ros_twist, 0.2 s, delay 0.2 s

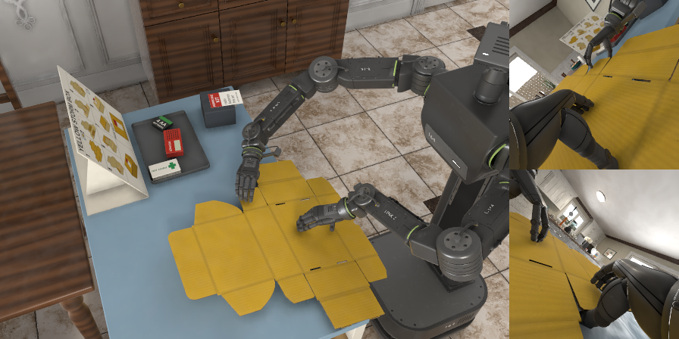R 663 -173 852, 31 53 -79, 41 68 61, 49, tips 12 8 104, 18 70 106, 3 70 105, -10 70 102, -24 72 92. L 521 -9 834, 20 -9 -98, -88 42 -22, 81, tips 12 11 103, 18 -89 104, 3 -90 105, -11 -90 102, -24 -88 86. Base. Camera 1000 731 2046, -24 -62 -74, -93 37 -1

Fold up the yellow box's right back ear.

right_twist: {linear: {x: 0.001, y: 0.016, z: 0.032}, angular: {x: 0.00, y: 0.00, z: 0.00}}
right_gripper: {position: 0.048}
right_thumb: {thumb_x: -0.003, thumb_y: 0.003, thumb_z: 0.005}
right_index: {index_x: 0.000, index_y: 0.000, index_z: 0.000}
right_middle: {middle_x: 0.000, middle_y: 0.000, middle_z: 0.000}
right_ring: {ring_x: 0.000, ring_y: 0.000, ring_z: 0.000}
right_little: {little_x: 0.000, little_y: 0.000, little_z: 0.000}
left_twist: {linear: {x: 0.004, y: 0.001, z: -0.009}, angular: {x: 0.20, y: 0.40, z: 0.01}}
left_gripper: {position: 0.080}
left_thumb: {thumb_x: 0.000, thumb_y: 0.000, thumb_z: 0.000}
left_index: {index_x: 0.000, index_y: 0.000, index_z: 0.000}
left_middle: {middle_x: 0.000, middle_y: 0.000, middle_z: 0.000}
left_ring: {ring_x: 0.000, ring_y: 0.000, ring_z: 0.000}
left_little: {little_x: 0.000, little_y: 0.000, little_z: 0.000}
cmd_vel: {linear: {x: 0.000, y: 0.000}, angular: {z: 0.00}}
